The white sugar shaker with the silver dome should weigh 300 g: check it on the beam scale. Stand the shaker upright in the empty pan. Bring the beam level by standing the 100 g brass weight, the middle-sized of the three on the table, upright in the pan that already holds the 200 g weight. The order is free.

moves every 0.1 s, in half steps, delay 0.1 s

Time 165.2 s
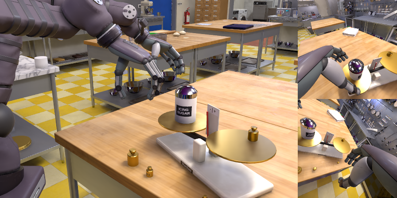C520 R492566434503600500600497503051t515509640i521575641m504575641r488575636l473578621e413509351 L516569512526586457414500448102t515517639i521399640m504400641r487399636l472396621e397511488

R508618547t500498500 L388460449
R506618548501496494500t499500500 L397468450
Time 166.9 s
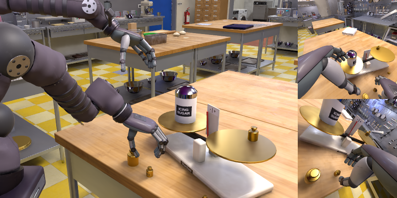C520 R498622459510599501599489508047t515511639i521573640m504573640r488574636l473577621e438524377 L492561501526587457414500449102t515517639i521399640m504400641r487399636l472396621e366510486

hold
R497496496
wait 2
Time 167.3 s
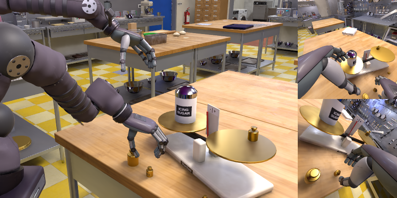C520 R498622459510599501599489508047t515511639i521573640m504573640r488574636l473577621e438524377 L492561501526587457414500449102t515517639i521399640m504400641r487399636l472396621e366510486

hold
R498508498
R500520498500498500500
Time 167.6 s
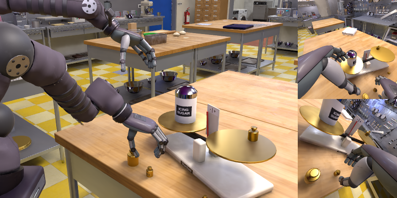C520 R498622459510599501599489508047t515511639i521573640m504573640r488574636l473577621e438524377 L492561501526587457414500449102t515517639i521399640m504400641r487399636l472396621e366510486

R502540498
R506554497t500505500i500495500m500495500r500495500l500495500
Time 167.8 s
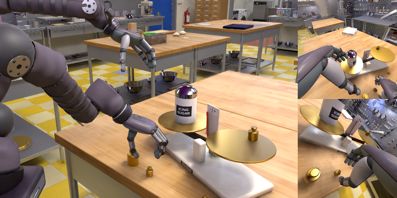C520 R498623459510599501599489508047t515511639i521573640m504573640r488574636l473577621e438525377 L492561501526587457414500449102t515517639i521399640m504400641r487399636l472396621e366510486

R508566497
R506566497i500495500m500495500r500495500l500495500
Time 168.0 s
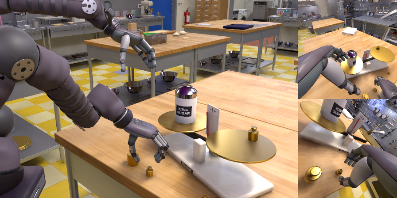C520 R499628459510599501599490509045t515512639i521571640m504572640r488573636l473575621e440526378 L492561501526587457414500449102t515517639i521399640m504400641r487399636l472396621e366510486

R504556497t500504500i500495500m500495500r500495500l500495500
R502540498i500495500m500495500r500495500l500495500
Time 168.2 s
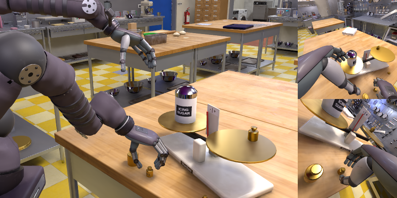C520 R500634459510599501599490509037t515515639i521567640m504568640r488569636l473572621e442529380 L492561501526587457414500449102t515517639i521399640m504400641r487399636l472396621e366510486

R500522498t500504500i500495500m500495500r500495500l500495500
R500508498t500504500i500495500m500495500r500495500l500495500
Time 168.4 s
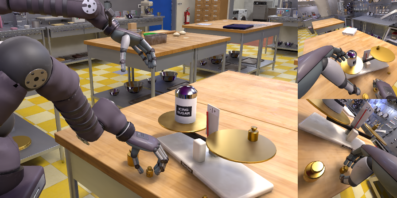C520 R500638459510599501599490509032t515518640i521564640m504564640r488565636l473568621e444531381 L492561501526587457414500449102t515517639i521399640m504400641r487399636l472396621e366510486

Rt500504500i500495500m500495500r500495500l500495500
Rt500504500i500495500m500495500r500495500l500495500
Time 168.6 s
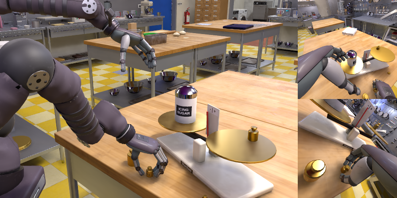C520 R500639459510599501599490509026t515520640i521561641m504561640r488562636l473565621e444532382 L492561501526587457414500449102t515517639i521399640m504400641r487399636l472396621e366510486

Rt500504500i500495500m500495500r500495500l500495500
Rt500504500i500495500m500495500r500495500l500495500
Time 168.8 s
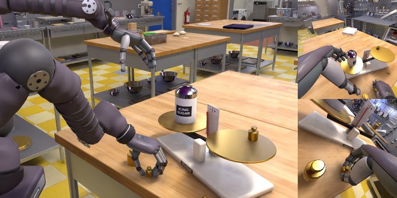C520 R500639459510599501599490509021t515522640i521558641m504558640r488559636l473562621e444532382 L492561501526587457414500449102t515517639i521399640m504400641r487399636l472396621e366510486

Rt500499500i500501500m500495500r500495500l500495500
Rt500504499i500498499m500500499r500495500l500495500
